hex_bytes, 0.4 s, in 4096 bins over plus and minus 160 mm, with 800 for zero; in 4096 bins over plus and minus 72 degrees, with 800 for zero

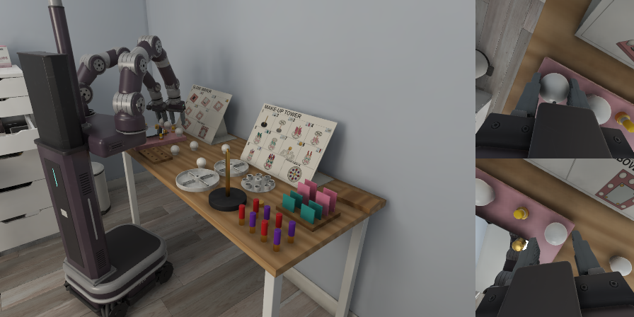R -332 490 1652, 5 98 19, 97 0 -26, 52. L -468 544 1846, 12 98 16, 81 -1 -58, 43. Base. Camera 600, 0 40 92, 100 -1 0

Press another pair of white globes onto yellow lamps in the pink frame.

7F97FF7FA8008008007187E5803880800800800A6C800800800
